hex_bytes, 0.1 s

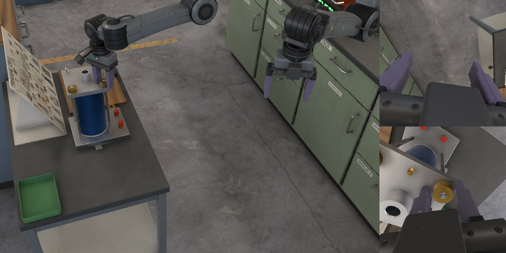R -258 925 1237, 0 100 0, 87 0 -50, 42. L 285 724 941, 0 100 0, -99 0 11, 94. Base. Camera 1191, 3 67 74, 100 -4 0

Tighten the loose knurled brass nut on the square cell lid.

8008008008008008008E6800800800800800800000800800800
